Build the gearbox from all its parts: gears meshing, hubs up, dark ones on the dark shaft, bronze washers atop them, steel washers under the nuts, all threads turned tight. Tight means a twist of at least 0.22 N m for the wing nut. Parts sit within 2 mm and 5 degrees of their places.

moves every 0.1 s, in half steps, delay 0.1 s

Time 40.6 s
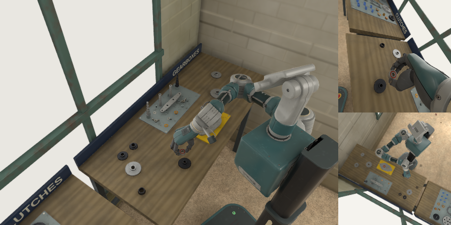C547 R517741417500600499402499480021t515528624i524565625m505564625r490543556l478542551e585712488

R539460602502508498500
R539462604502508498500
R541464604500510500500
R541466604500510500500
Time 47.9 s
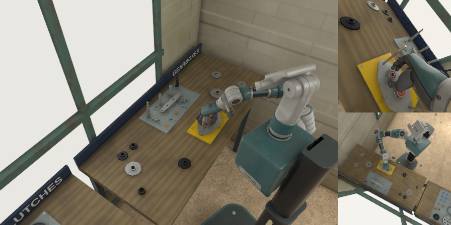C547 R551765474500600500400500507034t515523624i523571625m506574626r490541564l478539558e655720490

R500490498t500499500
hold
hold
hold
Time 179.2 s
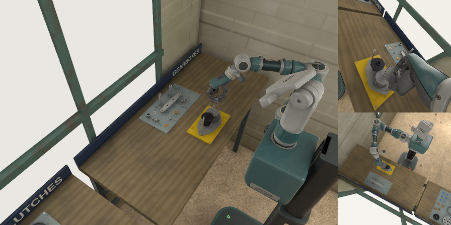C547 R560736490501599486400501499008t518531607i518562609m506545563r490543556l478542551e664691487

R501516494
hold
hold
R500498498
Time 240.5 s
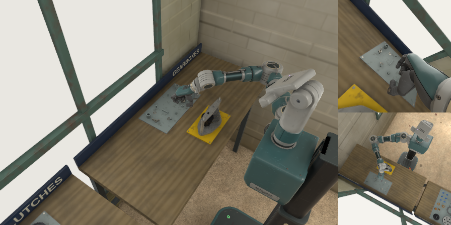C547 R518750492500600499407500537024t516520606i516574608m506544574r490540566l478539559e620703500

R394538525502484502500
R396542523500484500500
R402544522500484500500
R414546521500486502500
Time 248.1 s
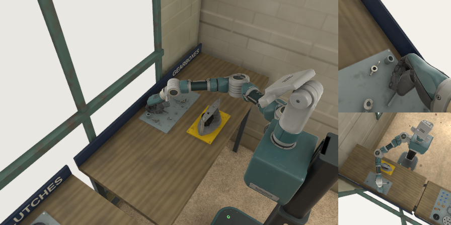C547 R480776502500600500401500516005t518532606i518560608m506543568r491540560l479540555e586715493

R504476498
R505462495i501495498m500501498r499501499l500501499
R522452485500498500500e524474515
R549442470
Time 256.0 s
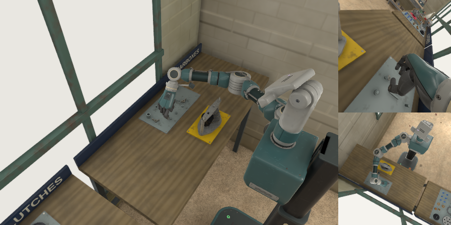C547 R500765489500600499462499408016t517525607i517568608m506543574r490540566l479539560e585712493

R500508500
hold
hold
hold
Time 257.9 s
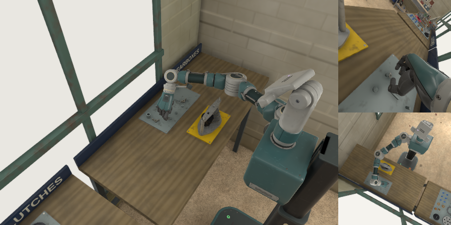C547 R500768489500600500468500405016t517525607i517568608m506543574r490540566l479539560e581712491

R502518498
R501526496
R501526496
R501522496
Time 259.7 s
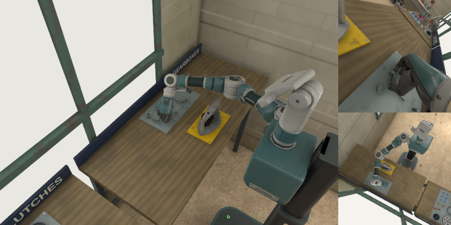C547 R500776490500600500468500405008t517529606i518561607m506544573r490540566l479539560e580716490

Rm500500497r500500497l500500497
Rt500501500i500498500m500500497l500501498
Rr500501498
Rt500501501
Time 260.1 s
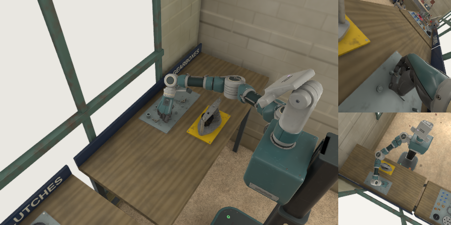C547 R500776489500600500468500405005t518531605i518559607m507544569r490540562l479539556e580716490

R498500496t500501500i500499500
R492498497t500504501i500496501m500500506r500499505l500499504
R486498498t500504501
R484498500t500504501i500496501
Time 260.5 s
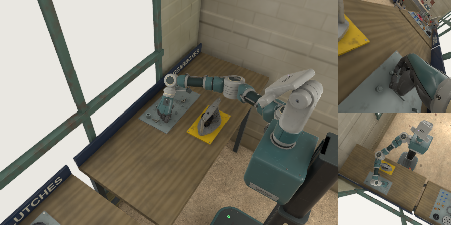C547 R499776489500600500468500405002t518533606i519557607m507543569r490540562l479540556e580716490

R488500499t500503500i501496500
Rt500503500
Rt500503500i500498500
Rt500500499
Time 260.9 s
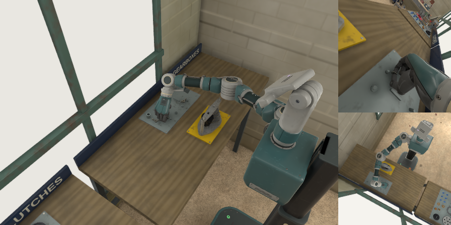C547 R496775490500600500468500405000t518537607i520552608m507543574r490540566l478539559e576715488

Rt500501498i500497498m500500498r500501498l501501498
R501500496i500498499r500500498l501500498
Rt500501500i500499500m500500499r500500499l500500499
Rt500500501i500501501m500500501r500499501l500499501
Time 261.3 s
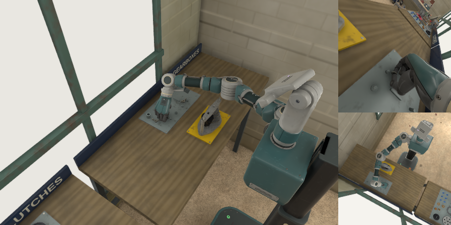C547 R496776490500600500468500405000t517537606i519551607m507544573r490540565l479539558e576716488

Rt500499501i500503501m500500502r500500502
Rt500498500i500504500l500500501
Rt500497500i499504500
Rt500494500i499508500
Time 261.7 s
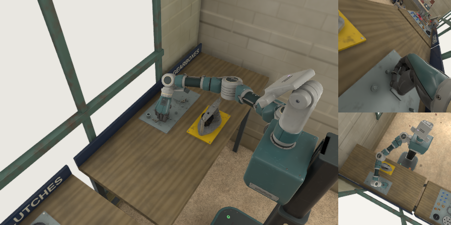C547 R496775490500600500468500405000t517536607i519553608m507544574r490540566l479539559e576715488

Rt500490501i498515500
Rt500489500i498516500
Rt500487501i499508500
Rt499487501
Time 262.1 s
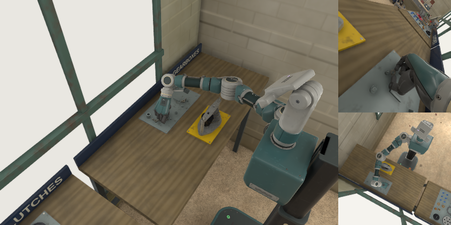C547 R496775489500600500468500405009t518531606i517567607m507544574r490540566l478539559e576716488

Rt499487501i500498500l500500501
Rt498487501
hold
Rt499487501
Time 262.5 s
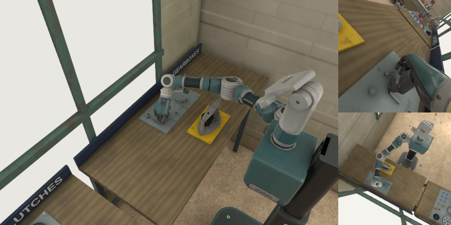C547 R496775488500600500468500405014t518527605i517568607m507544574r490540566l478539560e576715488

Rt499488501
Rt500493500
Rt500496500
Rt500497500
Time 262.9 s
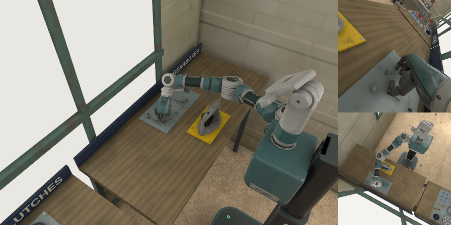C547 R496775489500600501468501405023t517518607i517568607m507544574r490540566l478539560e577715488

Rt500499499
Rt500500499
Rt500501499
Rt501502499
Rt501502499
Rt500502499
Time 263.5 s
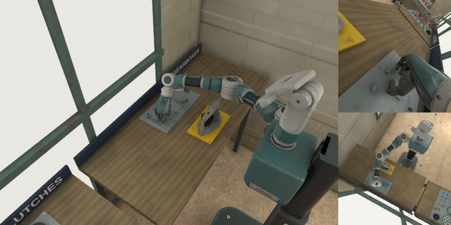C547 R496775490500600501467501405021t518520605i517568607m507544574r490540566l478539560e576715488

hold
Rt499501500
Rt499501501
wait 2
Rt498500501
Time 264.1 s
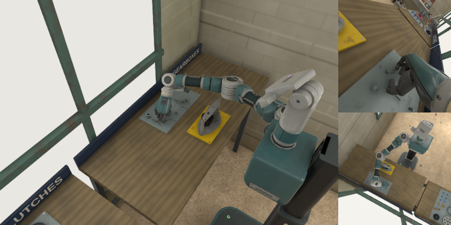C547 R497775490500600501467501405020t519521606i517568607m507544574r490540566l478539560e577715488

Rt497500500
hold
Rt496501500
hold
hold
Rt496501500
hold
Rt495501500
hold
hold
hold
Rt495501499
hold
hold
Rt494501500
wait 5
R498496498
R498486498t494501500
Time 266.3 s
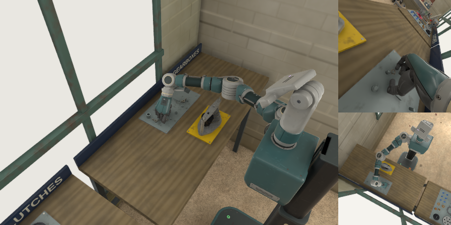C547 R497775490500600501467501406019t518521606i517568607m507544574r490540566l478539560e577715488

R498474498
R500466496t501502500
R503466496t504503500
R503476496t504503500
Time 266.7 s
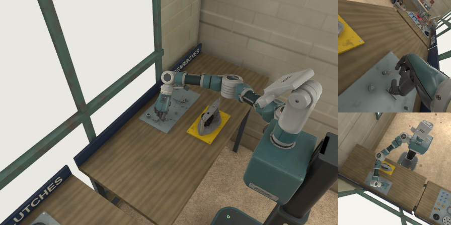C547 R496770490500600500468500405018t513523606i517568607m507544574r490540566l478539560e577714489

Rt503502500
hold
hold
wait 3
R501498496500514500500
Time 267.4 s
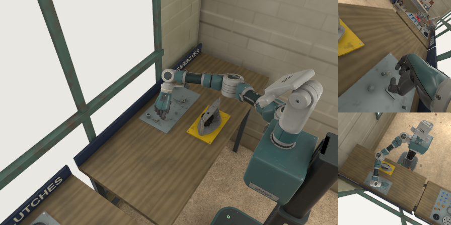C547 R496768490500600500468500405015t517526606i517568607m507544574r490540566l478539560e577713489

R503498496500528500500e530498516
R506498497500538500500
R504498498500540500500
R501498496500542500500
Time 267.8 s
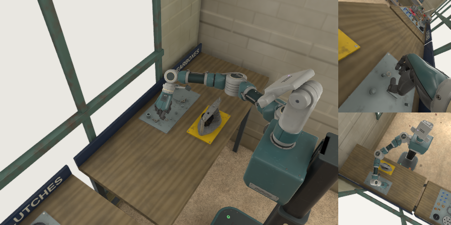C547 R497768490500600500453500411015t517526606i517568607m507544574r490540566l478539560e583712492

R501498496500542500500
R503498496500540502500
R503498496500540502500
R503498496500540500500
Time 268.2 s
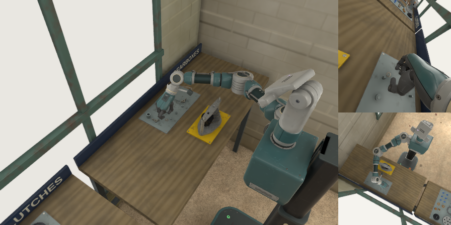C547 R497768489500600500430500428015t517526606i517568607m507544574r490540566l478539560e591713495

R503498496500540500500
R503500496500540500500e527490509
R503500496500542500500
R501500496500542500500
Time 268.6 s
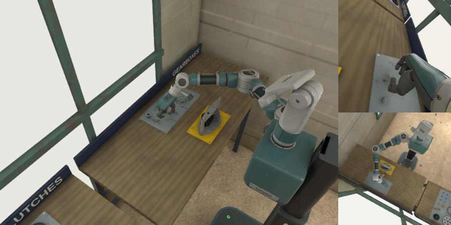C547 R498768489500600500413500450015t517526606i517568607m507544574r490540566l478539560e598712497

R501500496500540500500
R501500496500540500500
R502500498500540500500
R501502496500542500500e511486505
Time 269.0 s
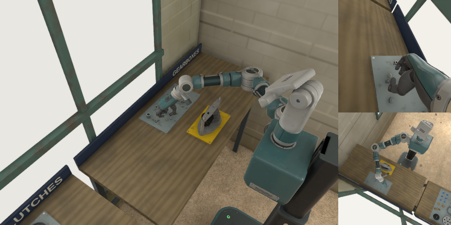C547 R498768489500600499403500476015t517526606i517568607m507544574r490540566l478539560e602709498

R501502496500542500500
R501500496502542500500
R502500498500540500500
R502500498500540500500
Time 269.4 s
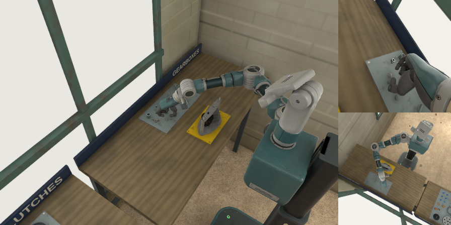C547 R498769488500600500400500505015t517526606i517568607m507544574r490540566l478539560e603708499

R501502496500542500500
R500502496500542500500
R500502496500540500500
R500502498500540500500
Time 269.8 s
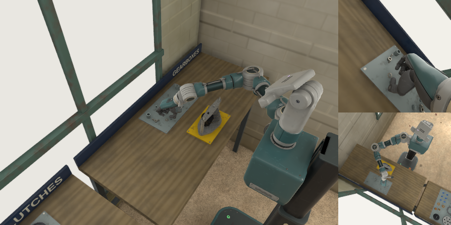C547 R498769488500600499405500532015t517526606i517568607m507544574r490540566l478539560e602709499

R501502496500540500500
R501502496502542500500
R501502496502540500500
R500510496500530500500
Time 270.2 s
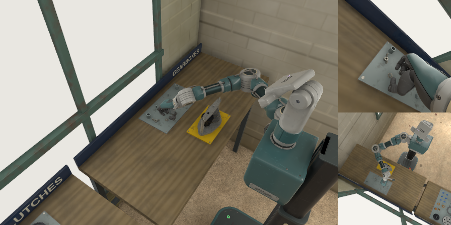C547 R498770488500600499418500557015t517526606i517568607m507544574r490540566l478539560e599711497

R500522498500518500500
R502530498e491508495
R502530498500504498500
R500516498
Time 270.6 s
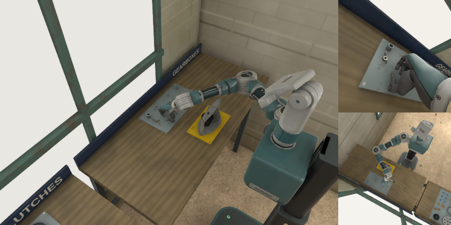C547 R498773488500600499427500569015t517526606i517568607m507544574r490540566l478539560e596714496

R501508496500500500500
hold
hold
Ri500501501
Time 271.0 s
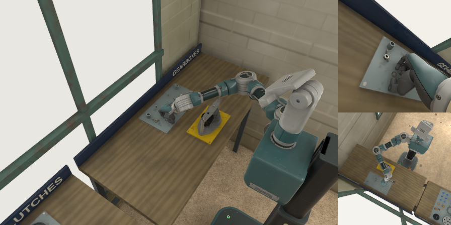C547 R498776488500600499428500569015t517526606i517568607m507544574r490540566l478539560e596714496

Rt500504500i500496501
hold
Ri500496501
Rt500503500i500496500
Ri500496500
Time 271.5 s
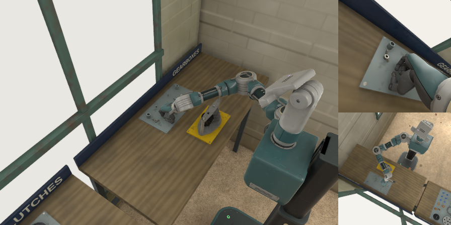C547 R498776488500600499428500569010t517529606i518564607m507544574r490540566l478539560e596714496

Ri500496500
Rt500502500i500496501
Rt501501500i500500501
R502502498i500499499m499500499r500500499l501500499
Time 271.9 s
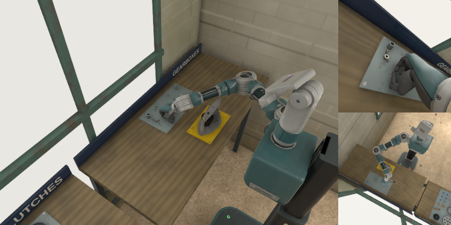C547 R498776488500600499428500569006t517531606i518561607m507544574r490540566l478539560e596714496

Rt501503498i501497498m500500497r500500497l501500497
Rt500502498
Rt500503499i501496499m500500497r500500497l501500497
Rm500500497r500500497l501500497
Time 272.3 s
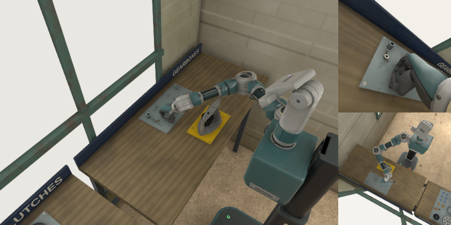C547 R498776488500600499428500569005t518532606i518561607m507544572r491540564l479539557e596714496

Rm500500497
Rm500500497r500500497l500500498
R500500496
R500494496m500500497r499501498l500501498
R501482496
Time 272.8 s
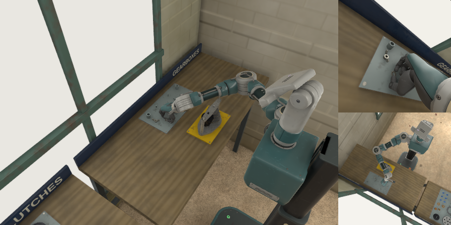C547 R498776488500600499428500569005t518532606i519561607m507544568r491540560l479539554e596714496

R504468498500498500500
R512458501500496500500m500501499r500501499l500501499
R539450505500490500500
R566440510500484500500
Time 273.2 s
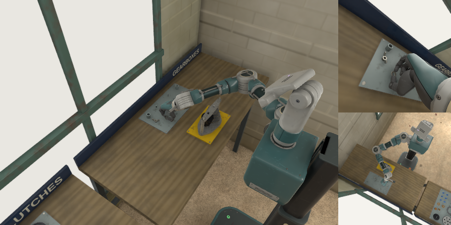C547 R499771488500600499427501568005t518532607i519560608m507544565r490541559l479540553e597712497

R586436513500480500500r500501499
R595440514500478500500
R598444514500478500500
R598446514500478500500
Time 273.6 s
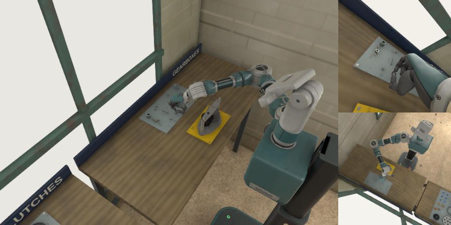C547 R514759491500600499419500559006t518532607i519560608m507545565r490542558l479541552e615706500

R598448514500478498500
R601450516500478498500
R601452516500478500500
R603454515500478500500
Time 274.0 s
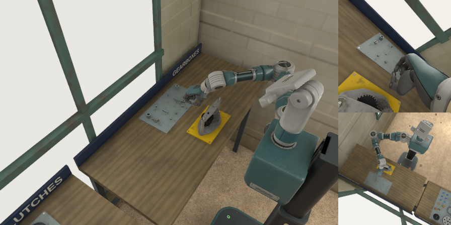C547 R534749494500600500411500546006t518532607i519560608m507545565r490542557l479541552e638699498

R603458515500478500500
R603460515500480498500
R593470515500482498500
R578480512498484500500e572488451
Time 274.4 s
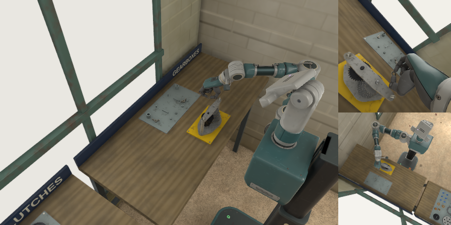C547 R555740498500600500405500532006t518532607i519560608m507545565r490542557l479541552e661693489

R551496508498488500500e548498466
R529508502
R510510499
hold
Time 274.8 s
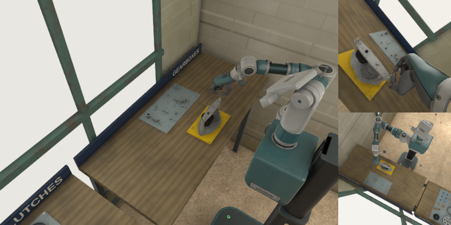C547 R566738500499600499403500525006t518532607i519560608m507545565r490542557l479541552e671692481

hold
hold
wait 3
R502510498502498500500
R504518498
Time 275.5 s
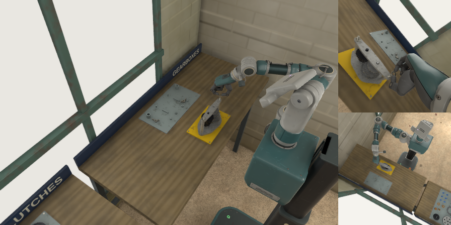C547 R567739500500600499403500525006t518532607i519560608m507545565r490542557l479541552e671692481

R504520498
R502514498
R500512498
R500510498
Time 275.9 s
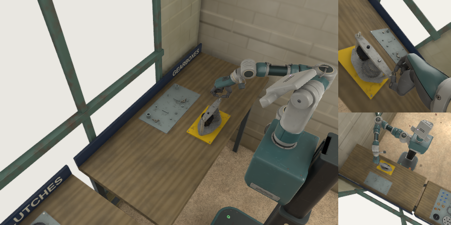C547 R567743500500600500403500524006t518532607i519560608m507545565r490542557l479541552e672691481

R501506496
R501502496
hold
hold
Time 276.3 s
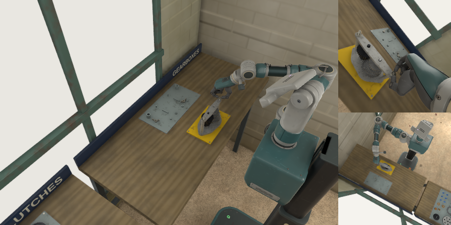C547 R567744500500600500403500524006t518532607i519561608m507545565r490542557l479541552e672691481

R500506498
R500514498
R500516498
R501514496
hold
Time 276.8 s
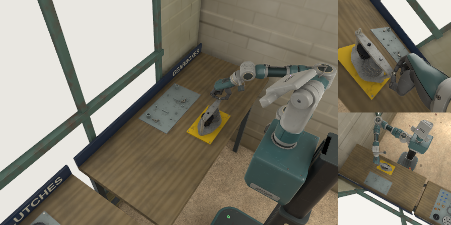C547 R567747500500600500403500524006t518532607i519560608m507545565r490542557l479541552e671691481

hold
hold
Rt500502499i500498499
Rt500501500i500499500
Rt500499500i500501500
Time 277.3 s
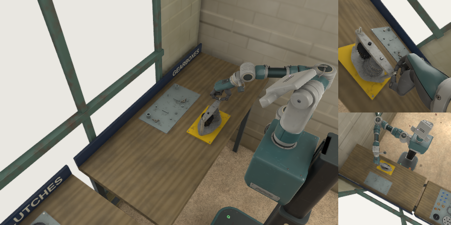C547 R567747500500600500403500524006t518532607i519561608m507545565r490542557l479541552e671691481

Rt500498500i500502500
Rt500497500i500503500
R500500498t500496500i500504500
Rt500496500i499506500m500499503r500500502l500499502
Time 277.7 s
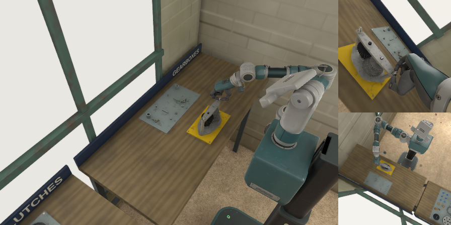C547 R567748500500600500403500524008t518530607i519562607m507545565r490542557l479541552e672691481

Ri499506501m500500506r500500504l500499504
Ri498505501m500500506r500499503l500499503
Rt499500500m500500506
R500492496i499499500r500500502l500500502
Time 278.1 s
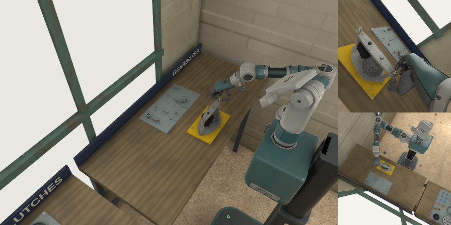C547 R567748500500600500403500524015t518527607i517569608m507544570r490541561l478540555e672691481

R500478496i500498500r500500502
R500458498
R500442498m500500501r500500502l500500502
R500442498
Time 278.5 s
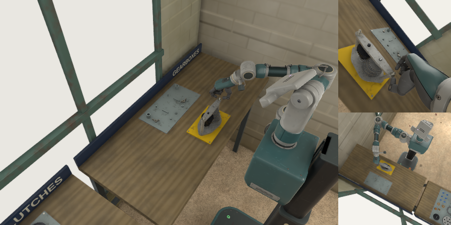C547 R567744500500600500403500524014t517527607i517568608m507544574r490541563l478540557e672691481

R500456496r500500502
R500474496l501500501
Rr500499501
Rr500499501
